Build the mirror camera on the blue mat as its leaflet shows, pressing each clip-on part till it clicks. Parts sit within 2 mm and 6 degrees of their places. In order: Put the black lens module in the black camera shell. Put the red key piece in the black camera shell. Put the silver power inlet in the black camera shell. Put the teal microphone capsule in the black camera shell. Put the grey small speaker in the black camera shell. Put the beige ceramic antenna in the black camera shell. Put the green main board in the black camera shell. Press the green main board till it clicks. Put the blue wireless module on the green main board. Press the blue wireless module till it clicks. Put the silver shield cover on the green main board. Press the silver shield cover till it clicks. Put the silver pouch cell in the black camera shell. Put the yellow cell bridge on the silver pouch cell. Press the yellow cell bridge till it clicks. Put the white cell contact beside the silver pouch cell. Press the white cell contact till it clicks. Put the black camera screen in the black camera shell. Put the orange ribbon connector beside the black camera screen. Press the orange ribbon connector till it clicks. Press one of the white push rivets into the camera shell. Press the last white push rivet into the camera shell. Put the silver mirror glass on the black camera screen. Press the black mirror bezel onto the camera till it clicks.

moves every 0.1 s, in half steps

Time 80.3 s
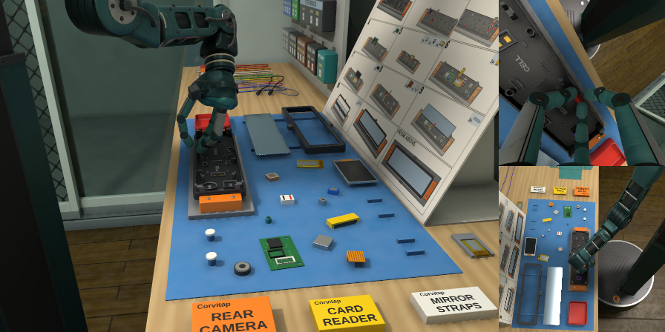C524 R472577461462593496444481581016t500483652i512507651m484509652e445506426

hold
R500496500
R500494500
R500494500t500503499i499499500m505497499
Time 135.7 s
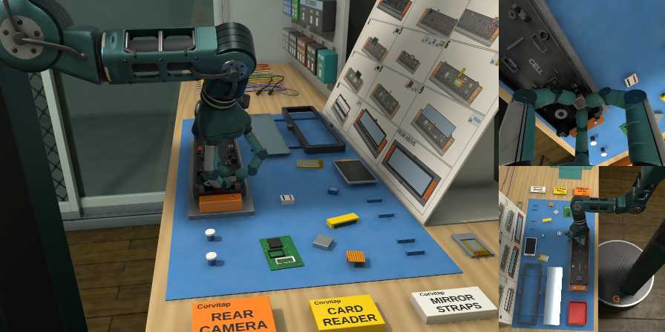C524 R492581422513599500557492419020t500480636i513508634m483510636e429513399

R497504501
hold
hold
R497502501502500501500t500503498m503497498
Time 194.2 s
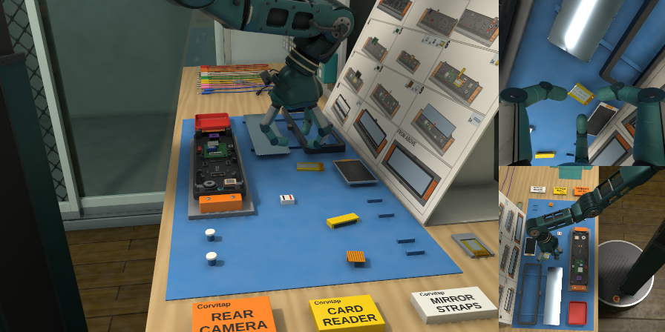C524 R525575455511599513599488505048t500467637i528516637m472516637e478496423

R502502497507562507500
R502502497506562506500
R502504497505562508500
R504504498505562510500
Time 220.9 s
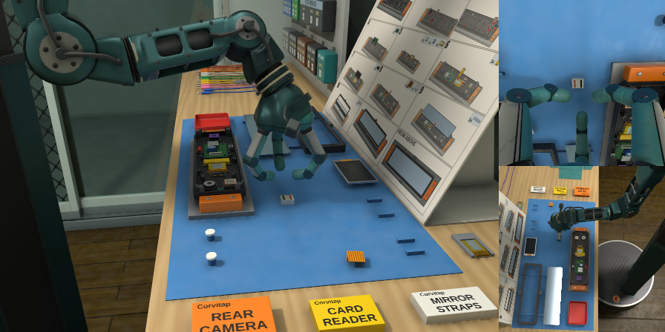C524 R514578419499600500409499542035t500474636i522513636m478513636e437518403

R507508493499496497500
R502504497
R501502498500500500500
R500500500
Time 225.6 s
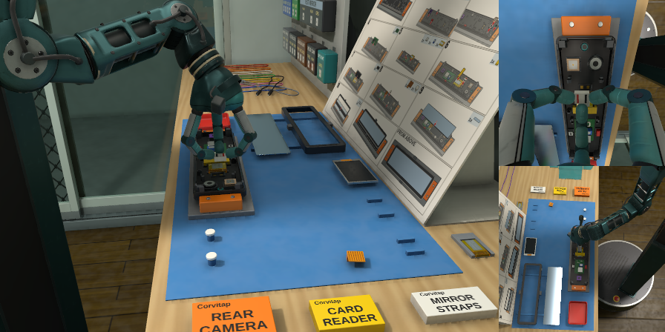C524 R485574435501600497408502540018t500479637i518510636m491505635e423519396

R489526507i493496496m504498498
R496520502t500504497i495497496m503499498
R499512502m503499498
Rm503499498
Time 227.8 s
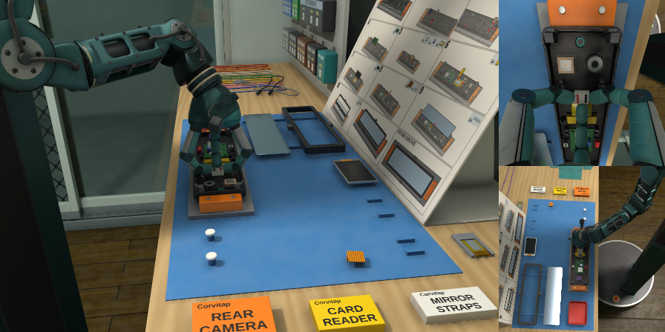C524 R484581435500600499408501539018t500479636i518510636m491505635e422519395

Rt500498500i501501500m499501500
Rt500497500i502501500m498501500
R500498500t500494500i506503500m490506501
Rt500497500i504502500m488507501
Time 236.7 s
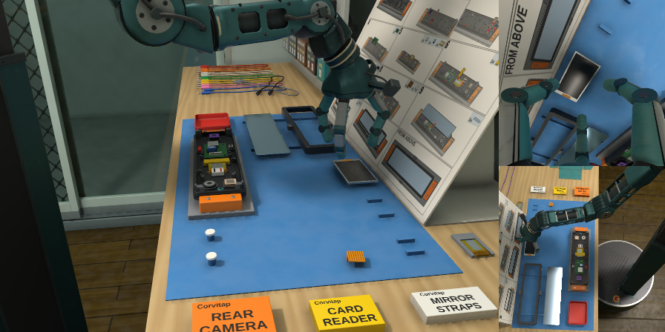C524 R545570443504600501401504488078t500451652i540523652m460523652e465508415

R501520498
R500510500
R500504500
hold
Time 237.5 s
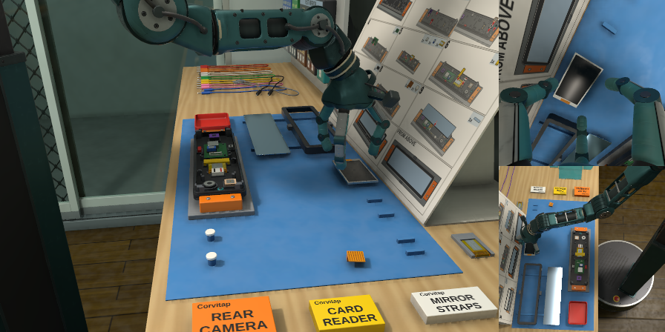C524 R546576443504600501401504488084t500450652i543525652m456525652e466507415

R504528498
R503528499
R500522500
R500514500
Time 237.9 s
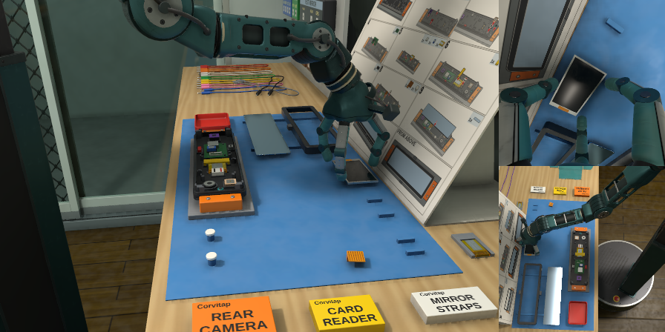C524 R546581443504600501401504488084t500450652i543525652m456525652e468506416

R500508500
R500504500
hold
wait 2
Rt500506500i495497500m505497500
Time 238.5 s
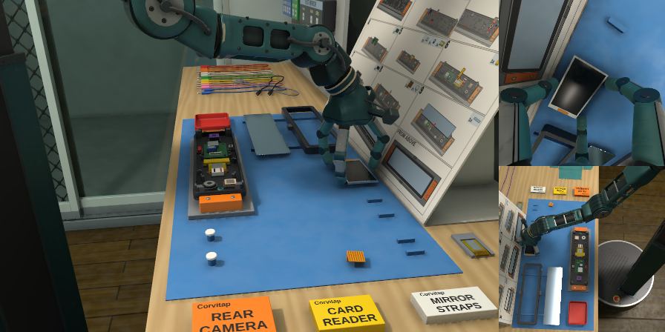C524 R546582443504600501401504488084t500450652i543525652m456525652e468506416

Rt500511500i490494500m510494500
Rt500512500i490494500m510494500
Rt500512500i490494500m510494500
Rt500503499i496498499m504498499
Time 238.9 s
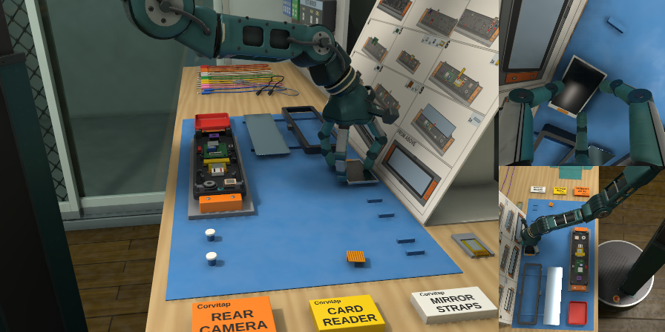C524 R546582443504600501401504488064t500460653i535520653m465520653e468506416

Rt500506498i493496498m507496498
Rt500508497i491495497m509495497
hold
R501496498t500509498
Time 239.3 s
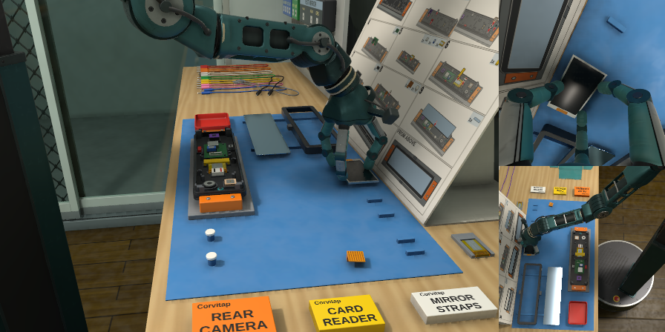C524 R546582443504600501401504488060t500459652i532518652m468518652e468506416

R500488500
R502472501
R500456500
R489446498
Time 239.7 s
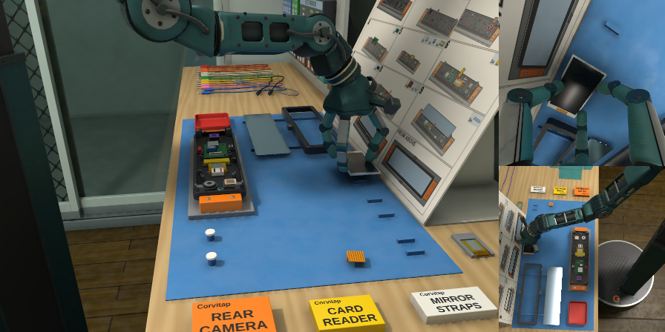C524 R547578443504600501401504488059t500459652i531518652m469518651e466507416

R472444496
R447456498
R419480497
R402498495
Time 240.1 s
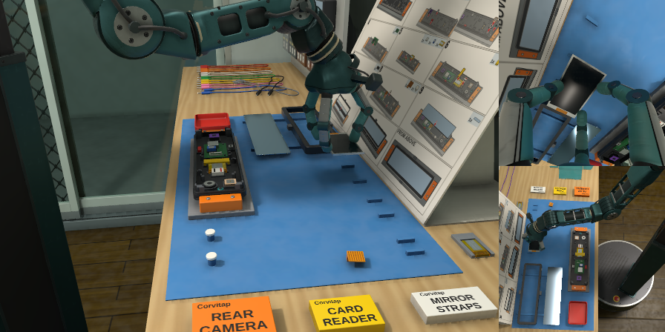C524 R535568442505600501401505488059t500459652i531518652m469518651e455513412

R397504495
R396504496
R399504496
R399504496
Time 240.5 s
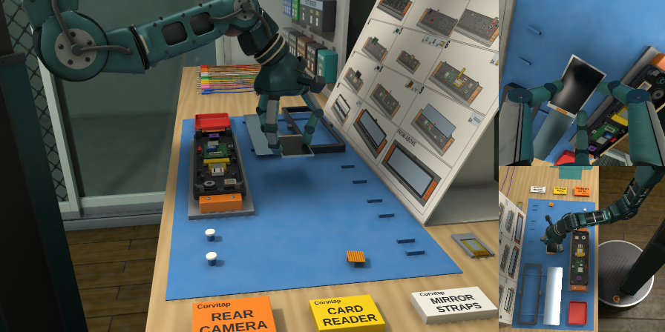C524 R515568441505600501401505488059t500459652i531518652m469518651e436518405

R400504494
R406504496
R415504496
R427502497
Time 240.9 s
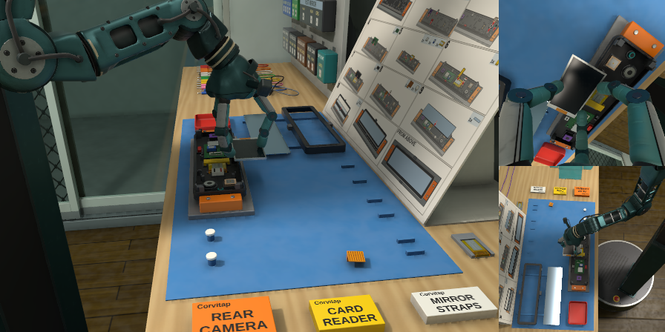C524 R492569440505600501401505488059t500459652i531518652m469518651e421519395

R437502496
R450508497
R465514499
R477516500
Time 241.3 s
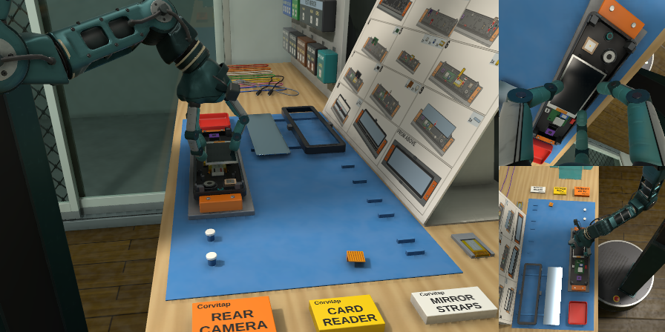C524 R481571440505600501401505488059t500459652i531518652m469518651e416518388

R488516500
R497512501
hold
hold
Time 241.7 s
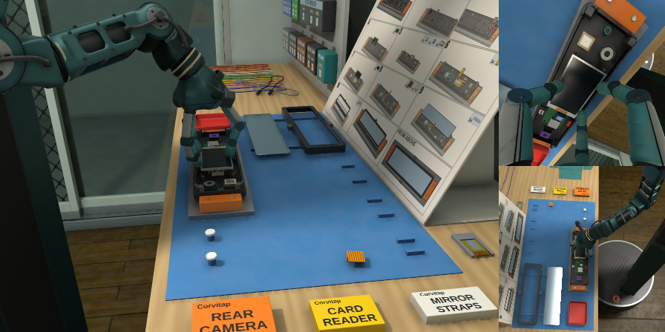C524 R479573440504600501401504488059t500459652i531518652m469518651e416518387

hold
R500504500498500499500
R502508501496500495500
R502512501
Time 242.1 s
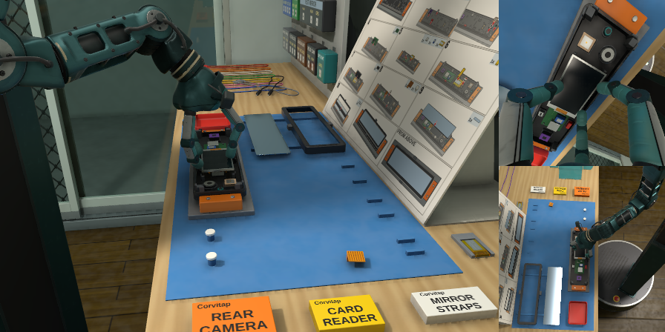C524 R479574440506600499401506488059t500459652i531518652m469518651e416518387

R500512500
R500510500
hold
R500502500
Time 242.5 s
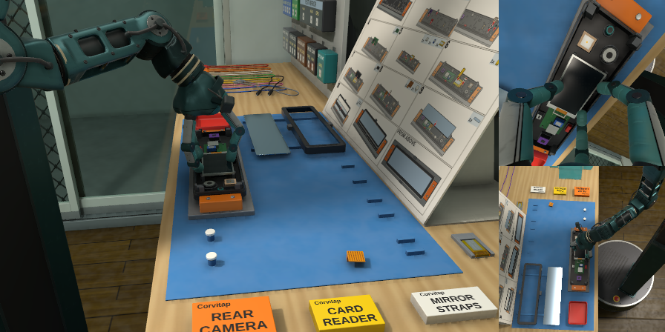C524 R479576440506600499401506488058t500459652i531518652m469518651e416518387

hold
R500502500498500499500
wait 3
R500500500t500507499i497498499m502499500
Rt500501499i503502500m496502501
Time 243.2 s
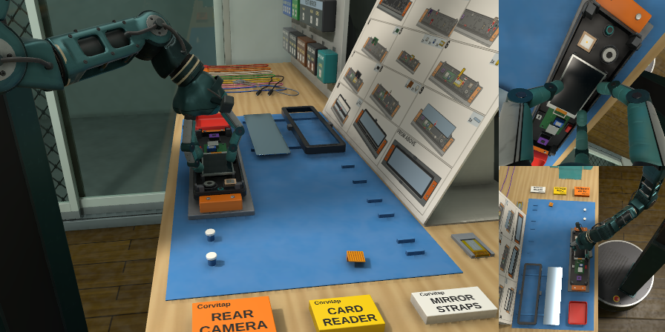C524 R479576440507600499401507488058t500458653i531518652m469518651e416518387

Rt500497500i508504501m492505501
Rt500496500i509505501m491505501
Rm491505501
Rm492505501
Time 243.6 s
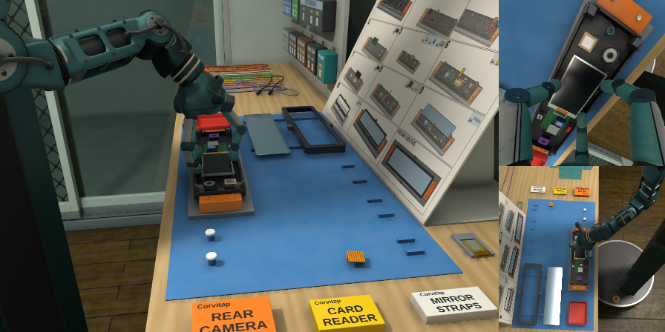C524 R480576440507600499401507488070t500455653i537522652m464521652e416518387

Ri504502500m492504501
Rm492505501
Ri504502501
R496500500m492505502
R496498500
R496494500m492504501
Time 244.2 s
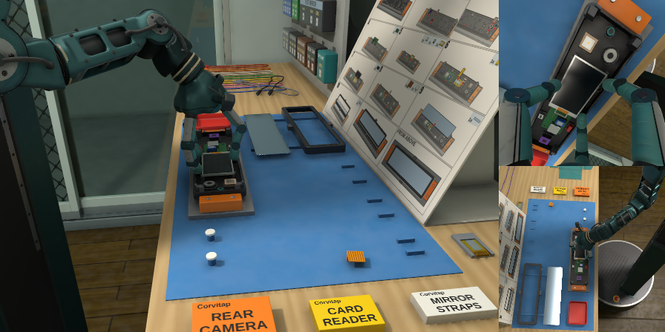C524 R480575440507600499401507488074t500455653i539523653m462522652e416518387

R496486500i502501500m493504501
R496478500i499500500
R498474499i498499500m503498500
R501478498m505497499
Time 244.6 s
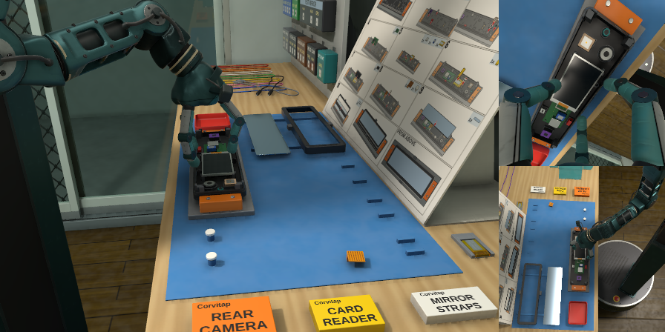C524 R479571440507600498401507488079t500455653i541523653m456526653e416518387

R503484499i498499499m505497499
R502490501
R500494500
hold
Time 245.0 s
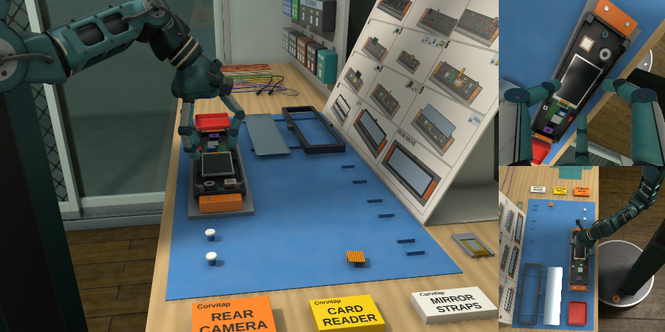C524 R479568440507600498401507488074t500455653i539522652m460523653e416518387

R500500500
hold
Ri501500500
Rt500495502i505503502m496502502
Rt500482503i516509503m485509503
Rt500473502i527515502m474515502
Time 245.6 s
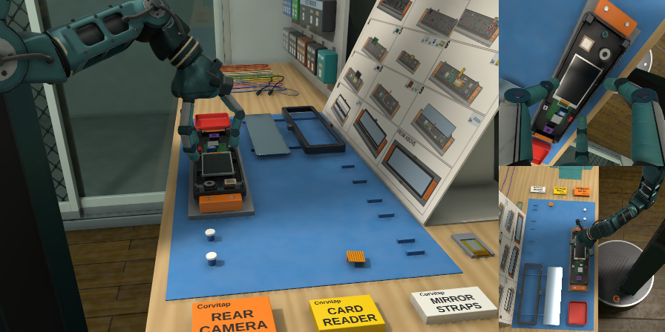C524 R479568440507600498401507488087t500448655i545526654m455526655e416518387

Rt500470498i528516498m472516498
Ri519511497
Rt500487497
hold
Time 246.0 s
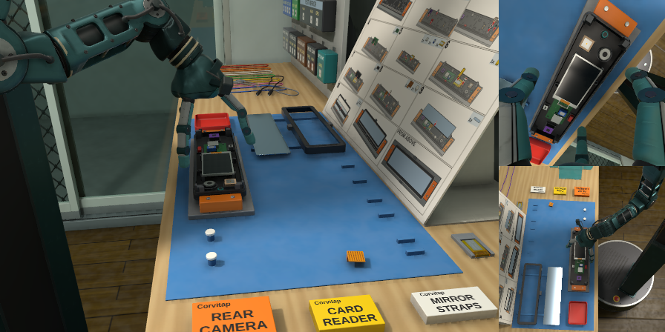C524 R479568440507600498401507488148t500418653i572541653m428541653e416518387

Rt500497500
Rt500501500
R500500500500502500500t500507501i498499500m502499500
R502500497500508500500t500513500i493496500m507496500
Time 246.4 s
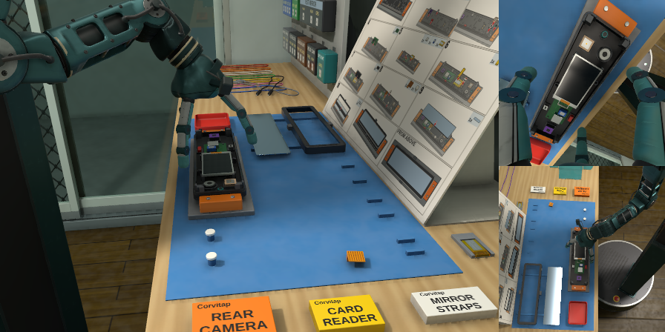C524 R479568440507600498401507489148t500417653i572542653m428542653e416518387

R505498496502514501500t500512500i490494500m510494500
R508496491503524499500t500509499i491495499m509495499
R510496487503534499500t500505499i491495499m509495499
R515496483502544501500t500504500i490495500m509495500
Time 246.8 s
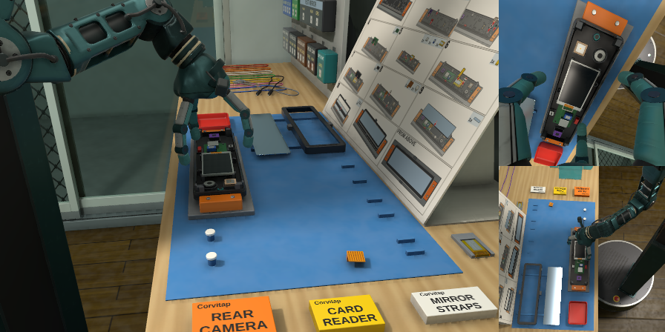C524 R481568438507600499400507507122t500431652i560535652m440535652e417518389

R518494478503552499500t500505500i489494500m511494500
R519494477504558498500t500506500i489494500m511494500
R519494477505560496500t500508500i490494500m510494500
R519494477508560491500t500508500i489494500m510494500
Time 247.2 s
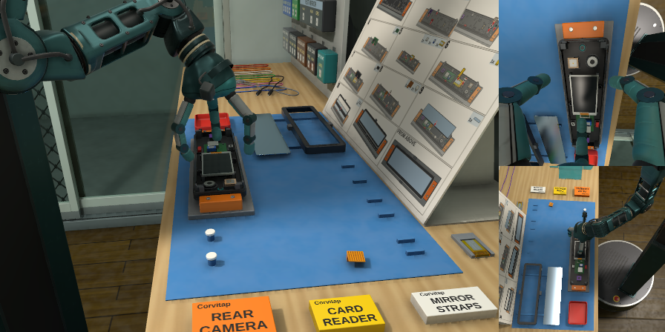C524 R485567433508600500412507548098t500438652i547527652m452527652e421519393

R518494476514558485500t500508500i489494498m511494498
R515494476517556480500t500508500i490494493m510494494
R514494478518554478500t500509500i490494488m510494489
R514494478521552478500t500510500i489494486m511494486
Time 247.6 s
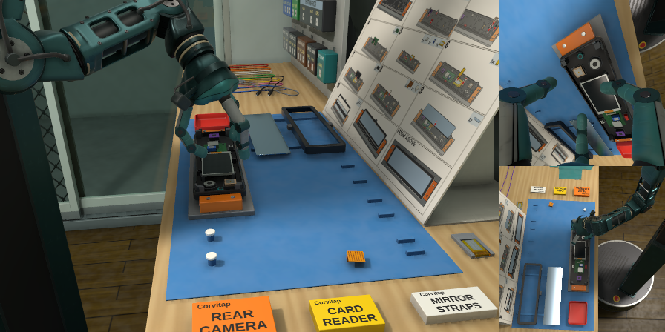C524 R489565428523597506442509581070t500448652i533519646m466520646e419519393

R515494479524552477500t500512494i490494491m510494490
R515496479525552478500t500512490i495497496m508495495
R517496477527552479500t500511486m502499499
R517496477528552482500t500512489i497499499m502499499
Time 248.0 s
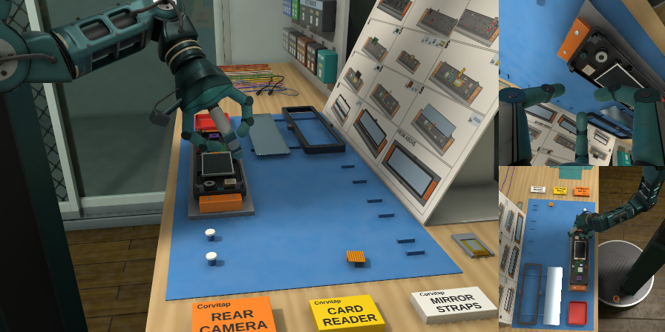C524 R493564424540591511474500597046t500462645i525514637m476514637e416518390

R517496477528552485500t500510494
R518496478529552487500t500502502m503498499
R519496477531554491500t500496504i495497498m506497498
R519496477532554494500t500496500i499500500m501500500
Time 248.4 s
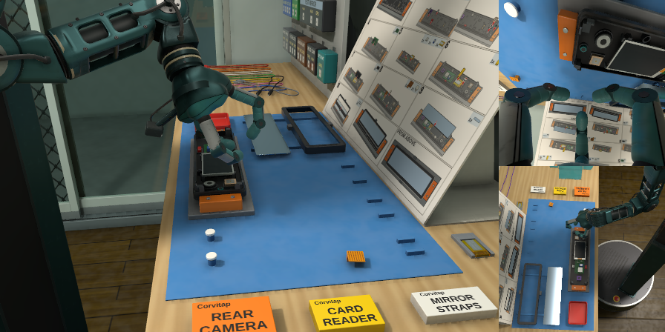C524 R497563418555583511518475595037t500470640i522513636m479512636e414518391

R519496477532552494500t500504497
R520496475531552496500i502501501
R520494475532552499500
R521494478533552500500
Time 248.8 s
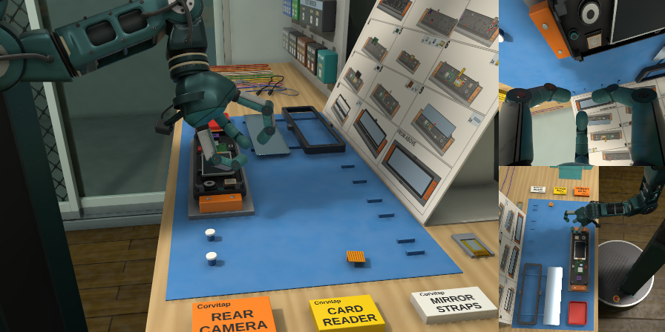C524 R502562412562578507552453572035t500473637i522513636m478513636e416518394

R522494476534552498500
R520496475535550501500
R520496475535550501500
R522496476534552502500
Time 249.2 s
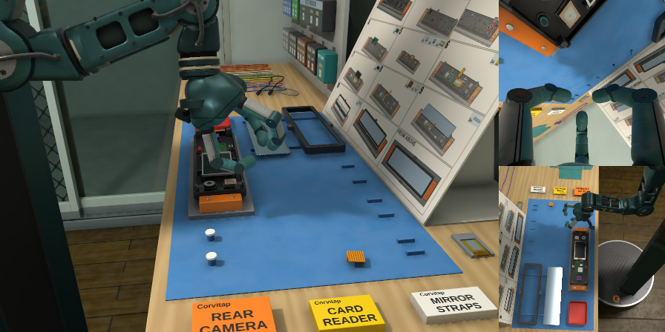C524 R507561407564577503572438532035t500474637i522513636m478513636e419519397

R520498475534552502500
R522500476535550501500
R519504477535550501500
R520508475535552501500
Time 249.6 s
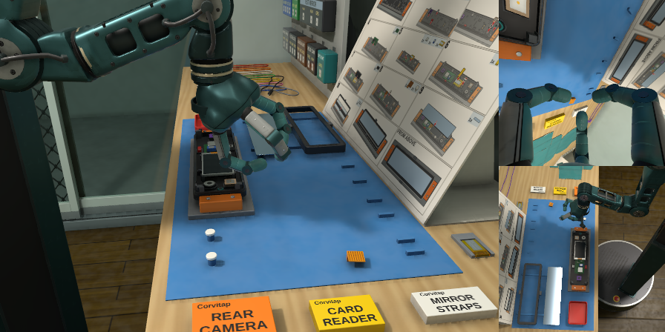C524 R511561401563577498576437485035t500474637i522513636m478513636e423519399

R522510476535552501500
R522514476534550502500
R522514476534550502500
R520514475532552506500
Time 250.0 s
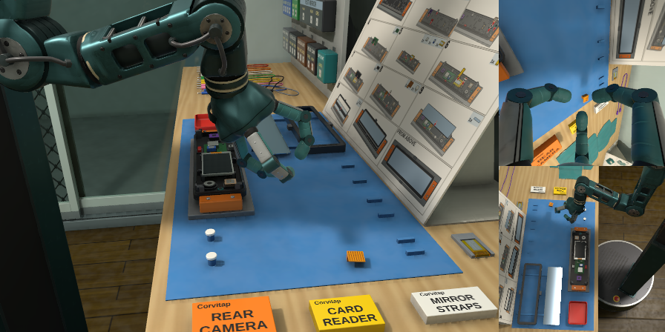C524 R516564396561579494562448441035t500474637i522513636m478513636e427519399

R520514475532552508500
R522514476531552510500
R522512476529552514500
R521512478528552520500
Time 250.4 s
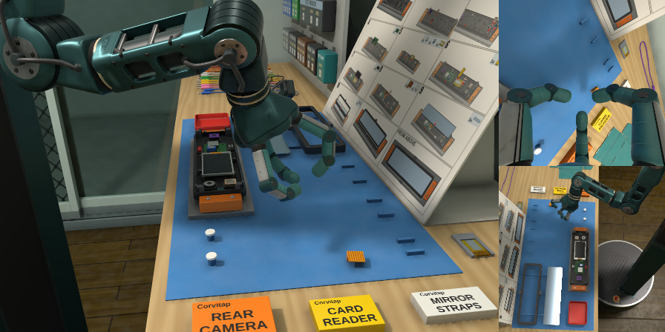C524 R520567390551586491535470411035t500474637i522513636m478513636e434519397

R521512478526552523500
R521512478523552524500
R521512478521550527500
R521512478517550529500
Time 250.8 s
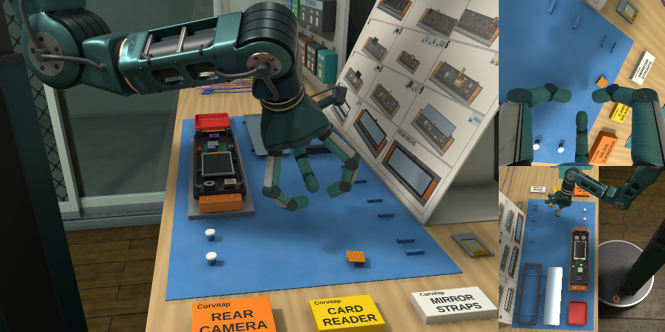C524 R524570385529595491500491400035t500474637i522513636m478513636e444517393

R521512478515552528500
R521512478512554526500
R521512478510556522500
R519512477507558516500
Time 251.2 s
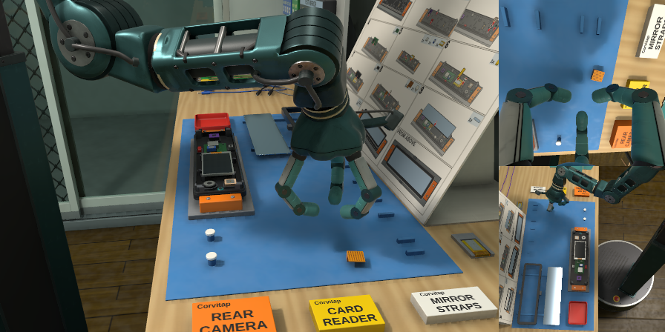C524 R528573381509599494466497406035t500474637i522513636m478513636e455513389

R519514477504560509500
R515514479502556504500
R516510482501550498500
R513510482499544497500
